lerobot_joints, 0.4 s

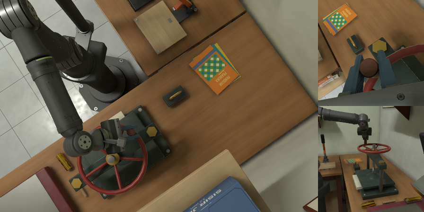R joints -35 5 93 45 77 92, 286 372 343, -28 65 -71, 92 40 0, 24. Camera 253 457 1328, -7 -2 -100, -18 98 0
{"j1.pos": -34.7, "j2.pos": 5.1, "j3.pos": 92.8, "j4.pos": 45.4, "j5.pos": 76.5, "j6.pos": 92.3, "grip.pos": 21}

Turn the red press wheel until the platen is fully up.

{"j1.pos": -30.4, "j2.pos": 0.6, "j3.pos": 97.2, "j4.pos": 45.4, "j5.pos": 79.3, "j6.pos": 89.5, "grip.pos": 0}
